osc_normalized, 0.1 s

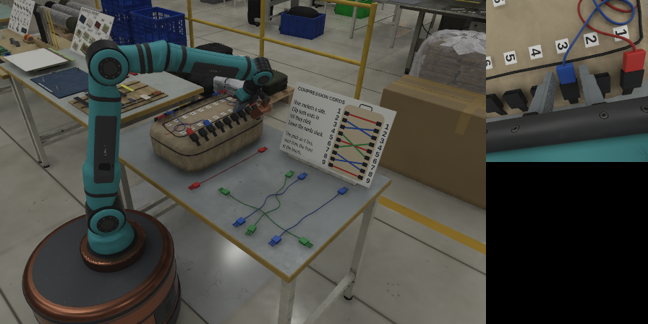R 677 108 180, -20 47 -86, 92 39 0, 34. Camera 108 -1216 884, 34 76 -56, 91 -40 0

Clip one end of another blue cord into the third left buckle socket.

[0.014, -0.033, 0.092, 0.003, 0.005, -0.014, 0.38]
